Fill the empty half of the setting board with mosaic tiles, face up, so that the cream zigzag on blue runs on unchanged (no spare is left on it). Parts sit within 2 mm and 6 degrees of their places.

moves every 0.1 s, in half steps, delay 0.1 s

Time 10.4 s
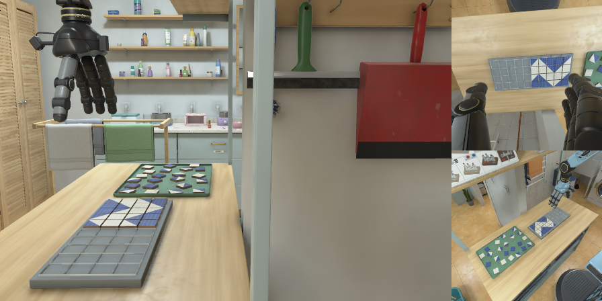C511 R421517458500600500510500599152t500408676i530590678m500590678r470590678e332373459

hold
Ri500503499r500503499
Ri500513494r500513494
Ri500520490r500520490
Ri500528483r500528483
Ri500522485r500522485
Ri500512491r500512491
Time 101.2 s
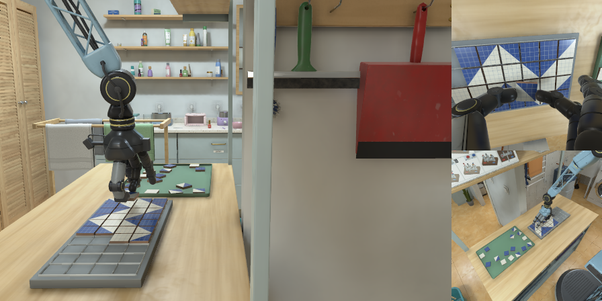C511 R436575480501599512509487599031t500471658i530605671m500526660r470605671e373410449

R484508389502488500500
R484510397502490500500
R487512413500492500500
R490516430500494502500
R493516446
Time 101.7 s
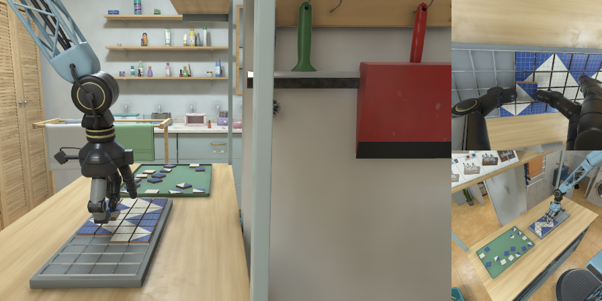C511 R432577456500599514500486599031t500471658i530605671m500526660r470605671e367413432

R496516462
R495516478
R497516490
R500514496498500498500
R500510500
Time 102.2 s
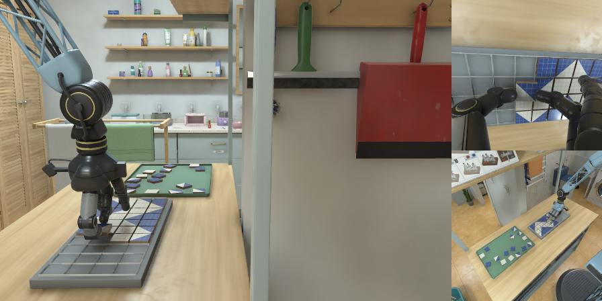C511 R431582447499599514498486599031t500471658i530605671m500526660r470605671e367417426

R500506502
R500504500
hold
hold
hold
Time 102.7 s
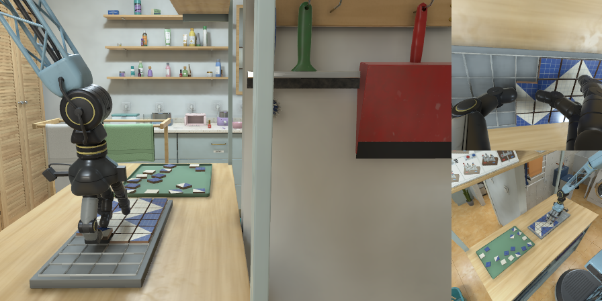C511 R431584447500599513498487599031t500471658i530605671m500526660r470605671e368418426

hold
R498506500
R498512500502500500500
R498514500t500502499i500501499r500501499
R500510500i500502499r500502499
R500504500i500503499r500503498
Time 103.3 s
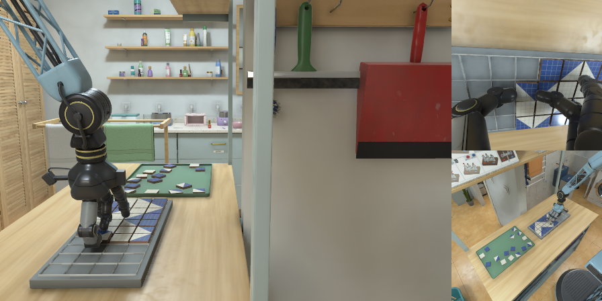C511 R430586447500599514498486599031t500471658i530606670m500526660r470606671e368420425

Ri500503499
Rm500497499r500502499
R500500500i500501499r500502499
hold
hold
R500500500498500500500
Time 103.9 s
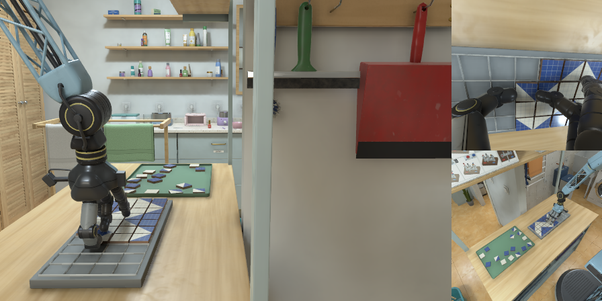C511 R431586447500599514498486599031t500471658i530609669m500526660r470609669e368420425

Rt500501500m500499500
R500498500498500500500t500499500i500500501m500501500
R500498500498500500500
R500496500t500498500i500499501m500502500
R500496502t500497500i500505496m500504500r500506496
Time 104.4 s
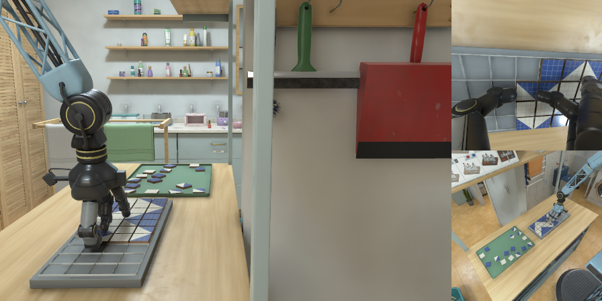C511 R431586447500599513498487599033t500470658i530610669m500527661r470609669e369420427

R498492500t500498500i500510492r500510492
R498486500i500512490r500512491
R500478500i500509492r500509493
R500472504500498500500i500506495r500506495
R501468520500496500500i500504497
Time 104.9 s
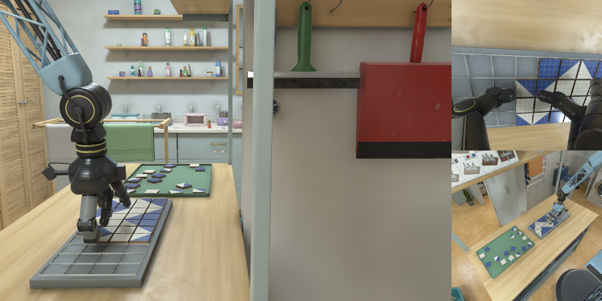C511 R431582447500599513498487599038t500468658i530621659m500530661r470622659e368418427

R502470542498494500500r500502498
R504474570498492500500e511476551
R505480590498488500500e518478561
R502484602500486502500e520484565
R502488608500486500500e520488567
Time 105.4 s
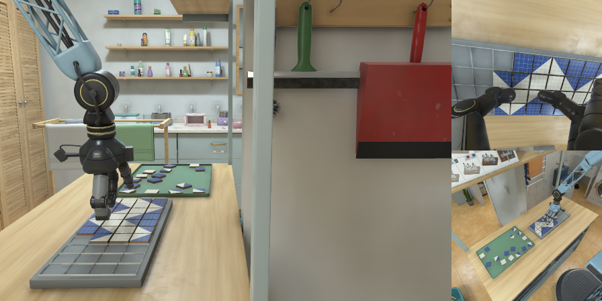C511 R431575465499599512489488599039t500468658i530624657m500530661r470624657e370410440

R504490612498484500500
R505490616498484500500
R505494616500484500500
R504496612500482500500
R504496612500482500500
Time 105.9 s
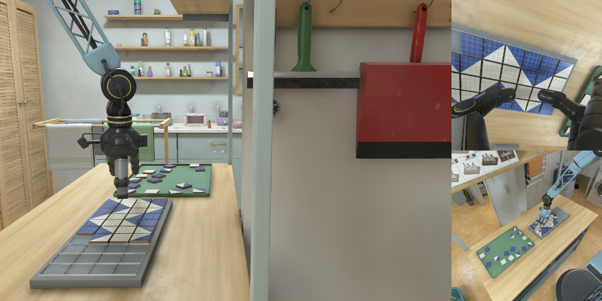C511 R432573492497599510476489597039t500468658i530624657m500530661r470624657e374409455

R507496614498482500500
R505496614498482498500
R505498614500482498500
R505498614500482498500
R505498614500480500500
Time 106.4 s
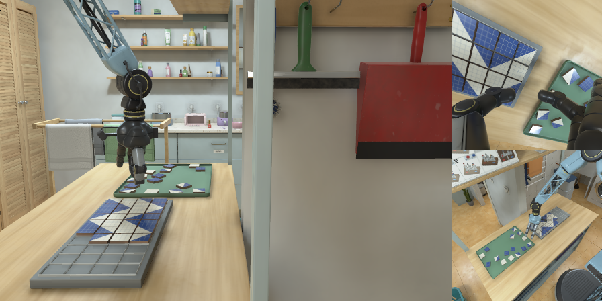C511 R434573522497600508461491591039t500468658i530624657m500530661r470624657e379411473

R505500614498480500500
R504500612498482498500
R504500612500482498500
R505500614500482498500
R505502614500480498500
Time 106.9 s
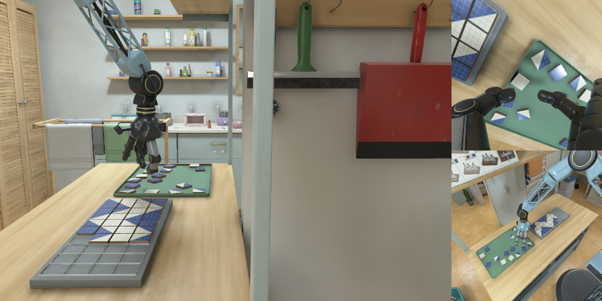C511 R435573552495600506445492583039t500468658i530624657m500530661r470624657e383416491

R505502616500480498500
R502504612500482498500
R504504612500482498500
R505504614500482498500
R505504614500482498500
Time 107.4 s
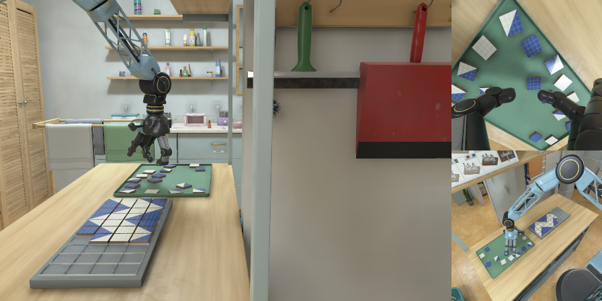C511 R437574585495600505430493571039t500468658i530624657m500530661r470624657e386428513

R505506614500484498500
R502508612500484498500
R502508612500484498500
R505508614500484498500
R505510614500484496500
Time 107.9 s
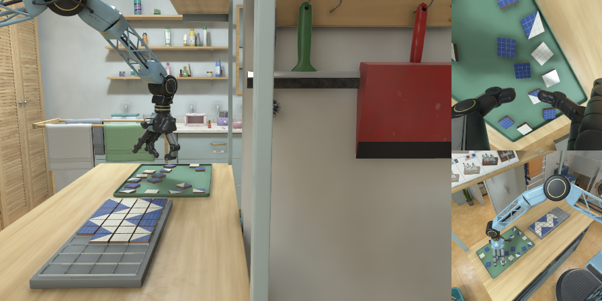C511 R438576615495600503420494560039t500468658i530624657m500530661r470624657e385444533

R504514610500486496500
R504514600500488498500
R503514586500490498500
R502516568502492498500
R501516554
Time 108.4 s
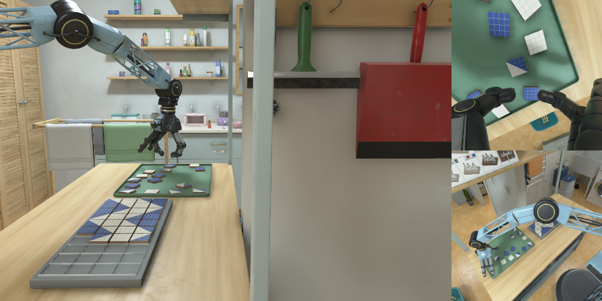C511 R439579638496600501415495552039t500468658i530624657m500530661r470624657e381460549

R502516536
R501516524
R501516510500500498500
R500514504
R500510500
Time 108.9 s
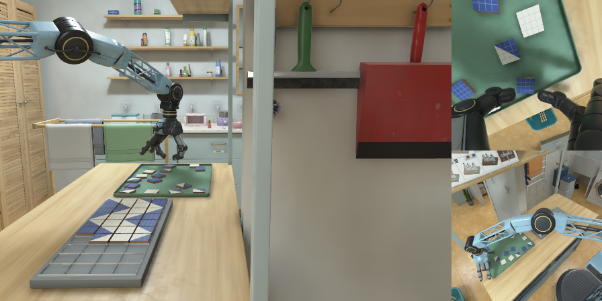C511 R439584645496600502414496551039t500468658i530624657m500530661r470624657e377472557

R500506500
R500502498
R500502498
hold
hold
hold
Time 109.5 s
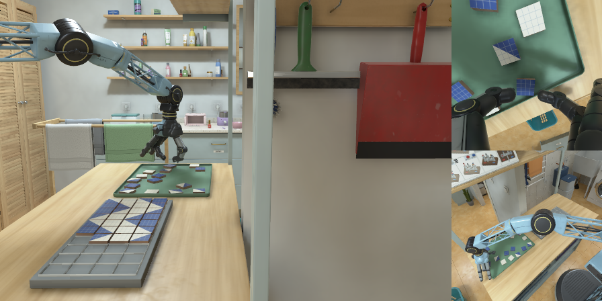C511 R439585645497600502414496551039t500468658i530624657m500530661r470624657e377472557

R502512500
R504526502500498500500
R502528502
R500520500
R500508498
R500506498
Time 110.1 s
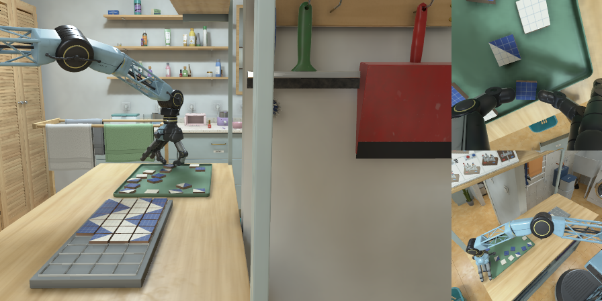C511 R440590645496600502414496550039t500468658i530624657m500530661r470624657e377477558

hold
hold
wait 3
Rt500504500m500496500
Rt500505500m500494500
Rt500505500
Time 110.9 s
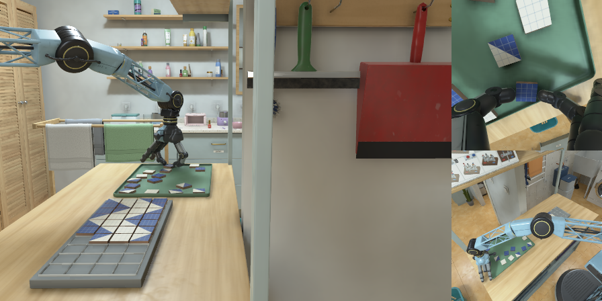C511 R440591645497600502414496550036t500469658i530624657m500528661r470624657e377478558

Rt500504500m500494500
Rt500500499i500499501m500497498r500499501
Rt500501498i500496504m500495497r500494505
R500500500i500493506m500496497r500493506
R500496500t500503498i500493506m500495498r500492506
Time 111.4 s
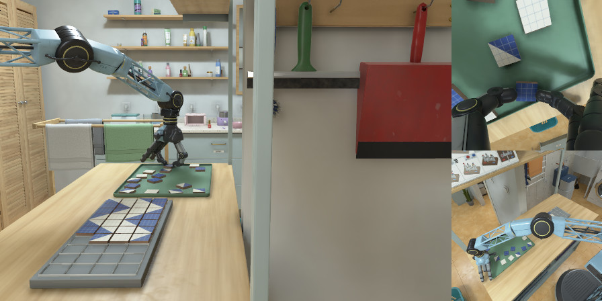C511 R440591645496600502414496550032t500470658i530622659m500526660r470622659e377478558

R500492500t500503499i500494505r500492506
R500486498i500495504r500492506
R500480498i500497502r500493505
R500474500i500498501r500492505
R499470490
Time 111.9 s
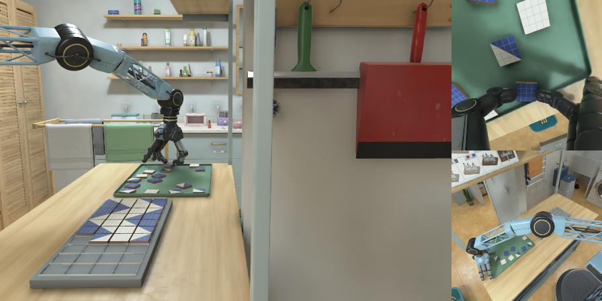C511 R440588645497600502414496550032t500470658i530614666m500525660r470611667e377475558

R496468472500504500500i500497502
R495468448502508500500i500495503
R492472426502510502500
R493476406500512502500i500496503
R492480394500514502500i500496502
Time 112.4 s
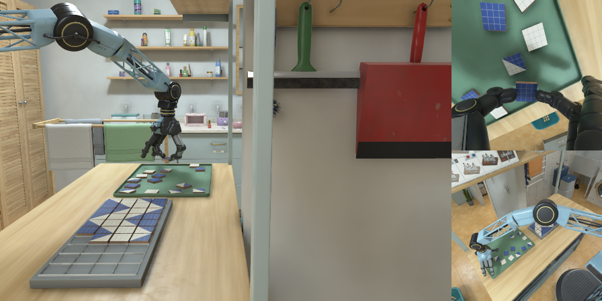C511 R439581636497600503416496554032t500470658i530609669m500525660r470606671e381459549

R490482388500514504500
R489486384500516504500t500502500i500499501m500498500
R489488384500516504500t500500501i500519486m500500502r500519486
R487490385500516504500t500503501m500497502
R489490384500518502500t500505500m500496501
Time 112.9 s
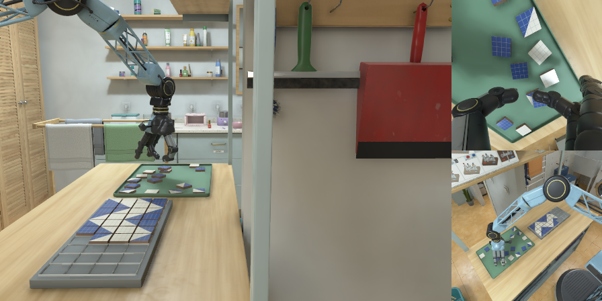C511 R435576604496600504425494566024t500473658i530615665m500521660r470614665e385434524

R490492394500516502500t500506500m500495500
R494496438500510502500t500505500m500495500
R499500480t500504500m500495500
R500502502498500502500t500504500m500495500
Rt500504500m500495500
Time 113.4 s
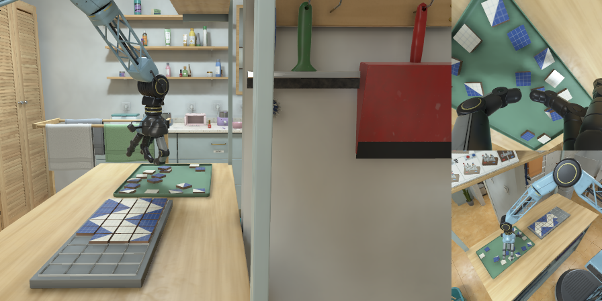C511 R434575587496600506432493573012t500479658i530624657m500515660r470624657e384427516

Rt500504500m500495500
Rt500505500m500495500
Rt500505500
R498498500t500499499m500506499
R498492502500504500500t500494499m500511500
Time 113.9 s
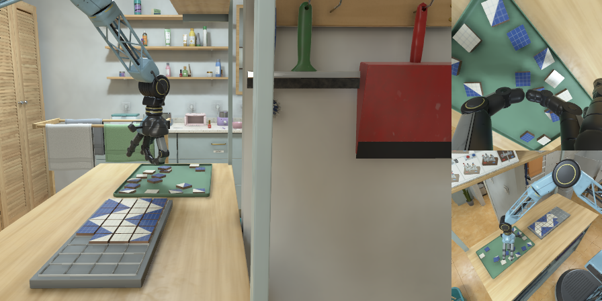C511 R434575587495600505432493573000t500485659i530624657m500508660r470624657e385428516

R500486508500508500500t500490499m500514500
R503482518500514500500t500489500m500513500
R504482528500520500500t500488501m500512500
R502484540500524500500t500490502m500509500
R501488548498530500500
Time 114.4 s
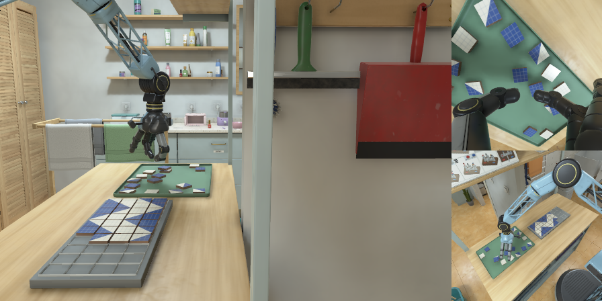C511 R434572592496600506441493580030t500472658i530624657m500526660r470624657e382426520

R503492554498534500500t500497500
R505496556498536498500t500499499
R505498556500538498500
R503500556500538498500
R503502554500536500500
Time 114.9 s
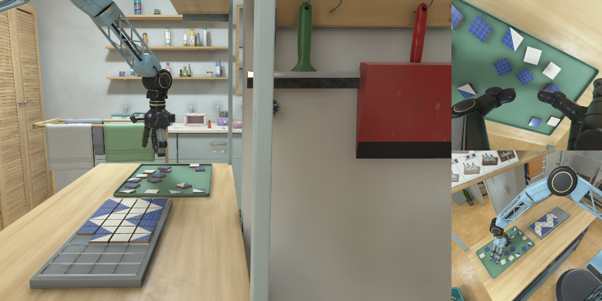C511 R435570604498600505467494594038t500468658i530624657m500530660r470624657e379429531

R505504554498536500500
R505506556498538498500
R503508556500536498500
R503512552500532498500
R505514544500526500500
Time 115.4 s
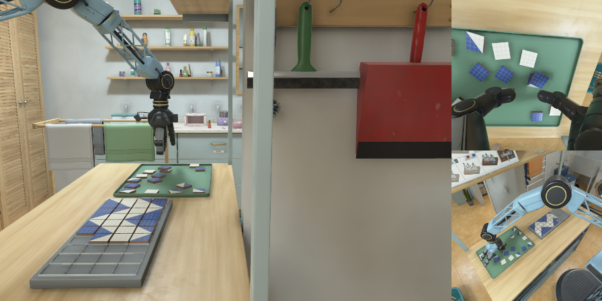C511 R437572619500600504500496600038t500468658i530624657m500530660r470624657e376435544

R502516536500522500500
R502516528500516498500
R501516518500510498500
R501518510
R502516502
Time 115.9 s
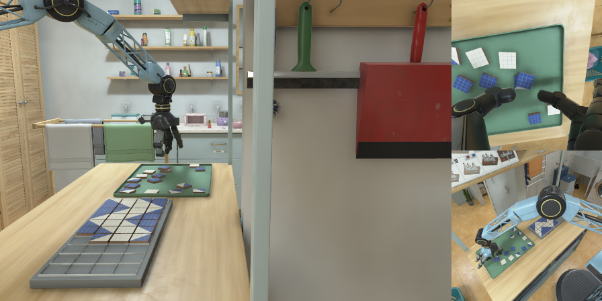C511 R437576628500600504519496598038t500468658i530624657m500530660r470624657e374443552

R500514500
R500508500
R500506500
hold
R500502498
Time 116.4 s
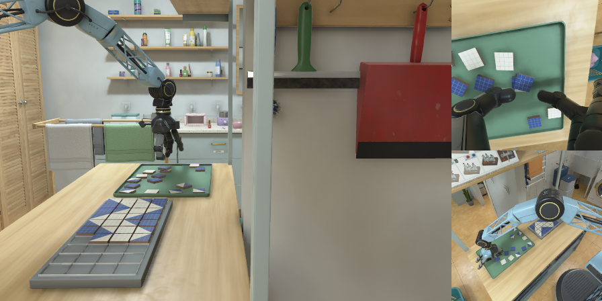C511 R437579629501600504519496598038t500468658i530624657m500530660r470624657e374446553

hold
hold
hold
R498502498500514500500
R498508496500528500500
R496510494500532500500
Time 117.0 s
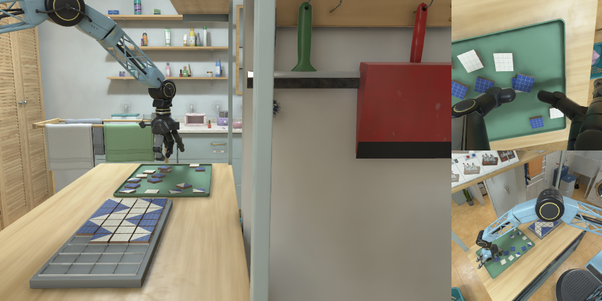C511 R437580628501600504526496597038t500468658i530624657m500530660r470624657e374445553

R496512494500530500500
R498518496500520500500
R500526498
R500530498
R500526500
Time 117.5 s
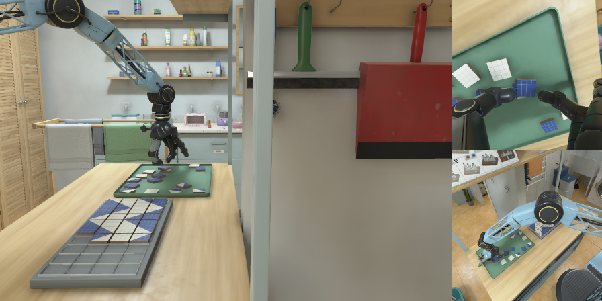C511 R437585627501600503542496590038t500468658i530624657m500530660r470624657e373447556

R500516500
R500510500
hold
hold
hold
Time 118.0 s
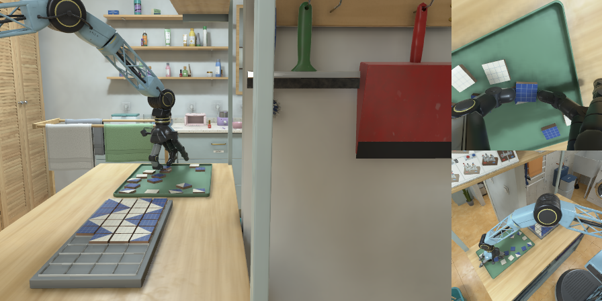C511 R437589627502600503542496591038t500468658i530624657m500530660r470624657e373450556

hold
Rt500503500m500498500
Rt500506500m500495500
hold
Rm500495500
Rt500499499m500498499
Rt500500499i500495504m500496498r500496504
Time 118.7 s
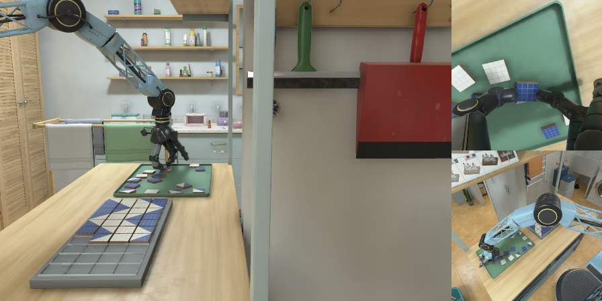C511 R437588627502600503542496591032t500472658i530624657m500527661r470624657e373450556

R500500498i500493506r500493506
R500496498t500502499i500492506m500496499r500493506
R500494498i500492506r500492506
R500490500t500503499i500492506r500492506
R500486500r500492506
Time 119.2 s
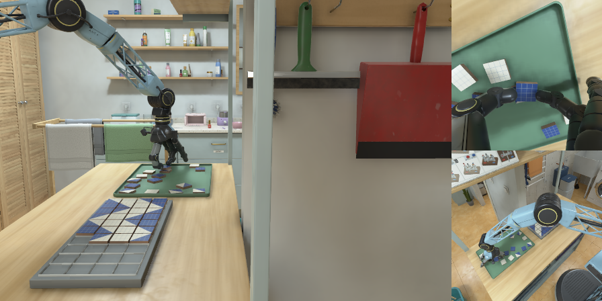C511 R437587627502600503542496591032t500471658i530614665m500526660r470615665e373449556

R500478500i500493504m500496498r500492505
R498472496i500494504r500495503
R497468482500498500500
R498468464r500498501
R496470438502496500500
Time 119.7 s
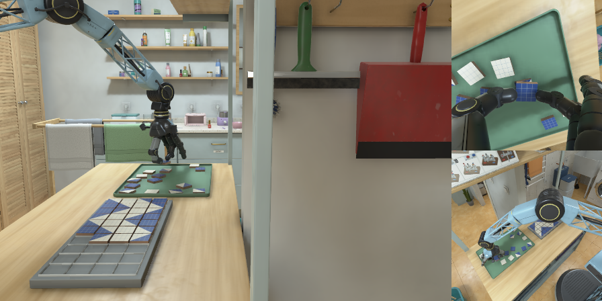C511 R437581624502600503541496591031t500471658i530606671m500526660r470607670e373442553

R493474420502494500500
R491480404502494500500
R488484397500494502500
R488486389500492502500
R489488386500492500500
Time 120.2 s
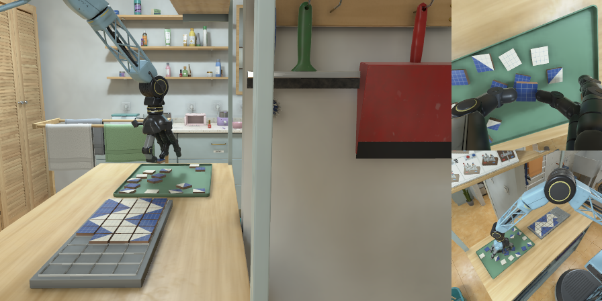C511 R434576599502600505536494593031t500471658i530606671m500526660r470606671e374425537

R489490386500492500500
R490492388500492502500
R490492388502492502500
R490494388502492500500
R490494388502492500500
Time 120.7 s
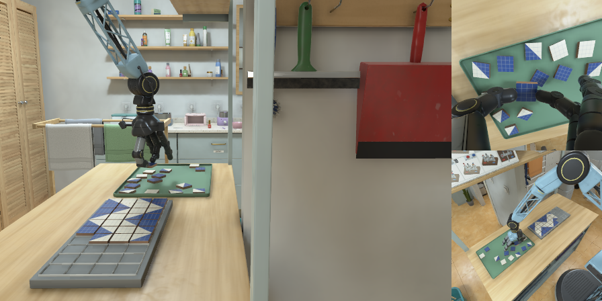C511 R432574573502600507529492595031t500471658i530606671m500526660r470606671e375415521

R490496390500492500500
R490498388500492502500
R490498388502490502500
R489498386502490500500
R489498386502492500500
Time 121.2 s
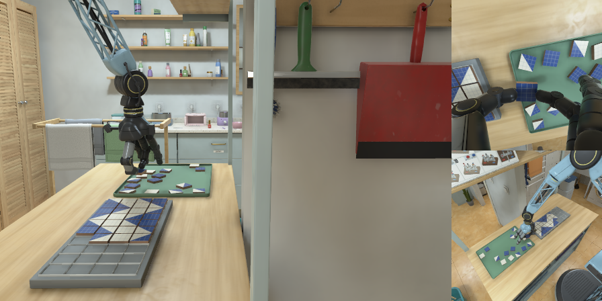C511 R429573544502600509521491597031t500471658i530606671m500526660r470606671e376408500

R488500391500492502500
R490502388500492502500
R490502388502492500500
R490500388502492500500
R490502388502492500500
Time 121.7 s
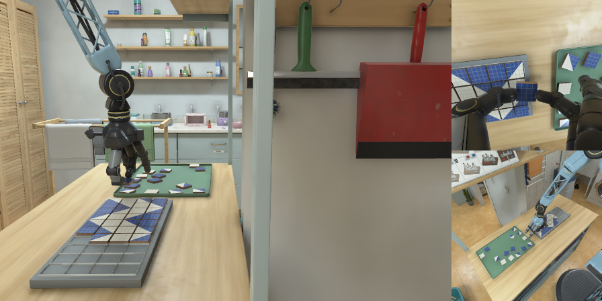C511 R425573511501599511512489599031t500471658i530606671m500526660r470606671e374404473

R492504388502492502500
R490506388502492502500
R489504386502492500500
R488506389502492500500
R488508389500492500500
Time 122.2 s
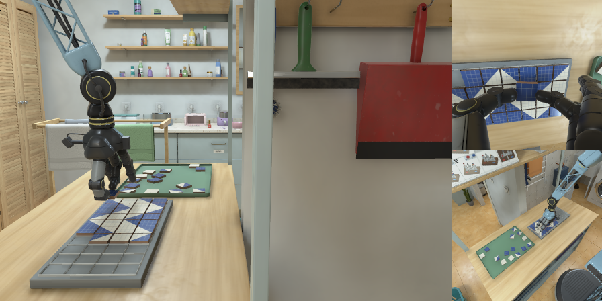C511 R423574482500599513505487599032t500471658i530606671m500526660r470606671e369406448

R490510388500492500500
R490510392502494500500
R490512400502496500500
R491514412500496500500
R494516434500496500500
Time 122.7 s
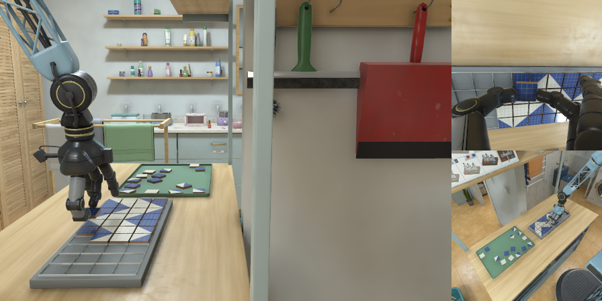C511 R420577457500599514499486599032t500471658i530606671m500526660r470606671e363409431

R495516450
R498516464
R497516476
R499516490
R500514498
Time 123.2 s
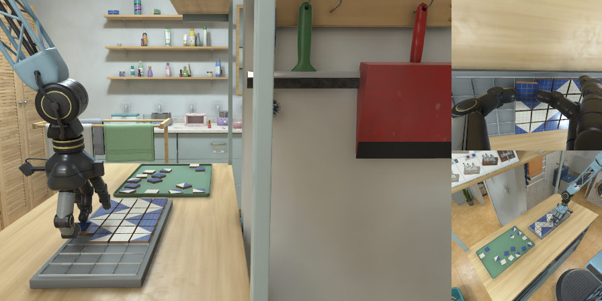C511 R419582446500599514498486599032t500471658i530606671m500526660r470606671e361414421

R500510500
R500506500
R500504500
hold
hold
